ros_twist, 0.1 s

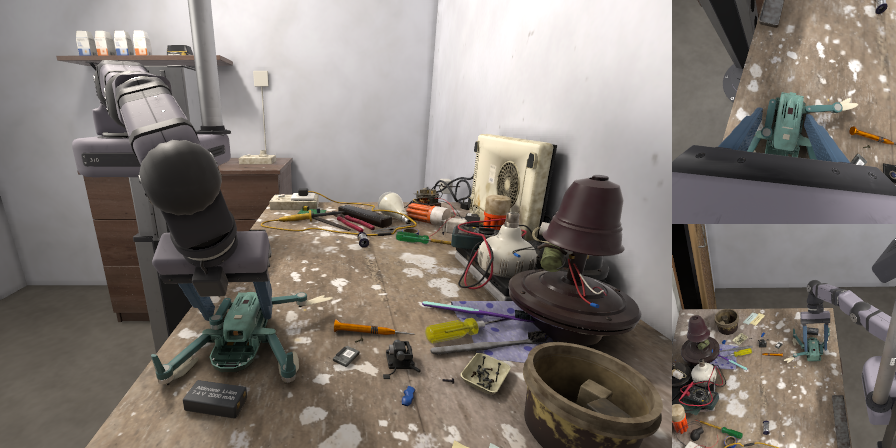R 409 321 804, -53 -2 -85, -5 100 0, 79. Camera 885 477 1095, -95 -1 -30, -1 100 0

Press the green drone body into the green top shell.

twist: {linear: {x: 0.000, y: 0.000, z: 0.000}, angular: {x: 0.00, y: 0.00, z: 0.00}}
gripper: {position: 0.081}
